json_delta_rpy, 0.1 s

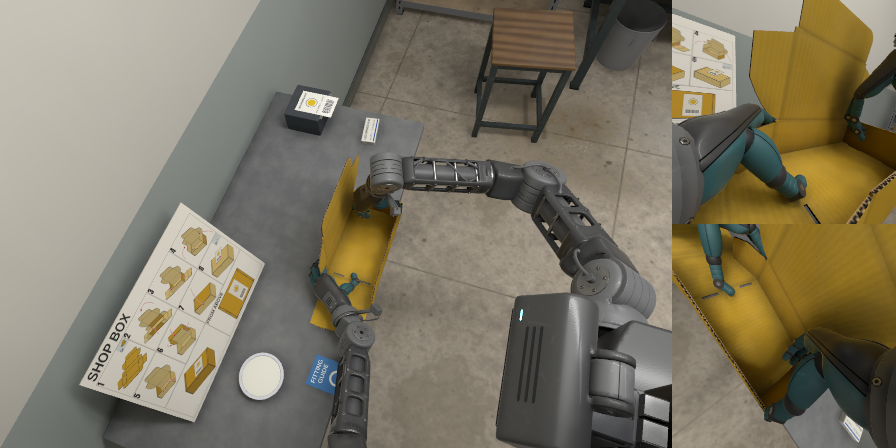R 511 -429 876, -35 -32 -88, 86 27 -44, 77, tips 15 1 124, 21 93 125, 4 93 125, -13 94 122. L 575 -254 822, 11 -79 -61, -92 15 -36, 68, tips 23 -5 121, 21 -89 125, 4 -89 125, -12 -89 122. Base. Camera 347 133 1973, 22 -40 -89, -94 -34 -8

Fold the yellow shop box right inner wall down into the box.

{"right": {"position": {"x": 0.0, "y": -0.5, "z": 0.5}}, "left": {"grip": 0.76}}
